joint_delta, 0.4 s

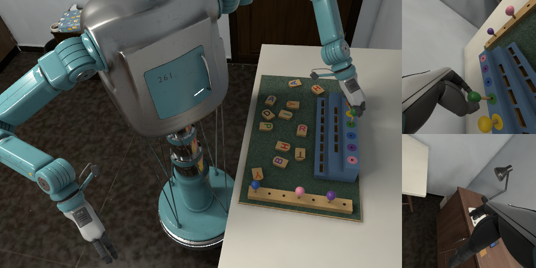R joints -30 69 19 126 48 -57 33, 366 -406 237, 0 0 -100, 100 0 0, 96, tips 15 -12 123, 21 106 124, 4 106 125. L joints 67 86 -101 107 27 -30 41, 406 493 171, 9 33 -94, -97 26 0, 13, tips 15 -27 124, 15 -65 125, 7 -45 63. Torso joints 465. Camera 861 -284 1086, -58 25 -77, 52 84 -12

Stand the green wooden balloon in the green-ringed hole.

L487487497484479508521487t502487496i502512497m500500501
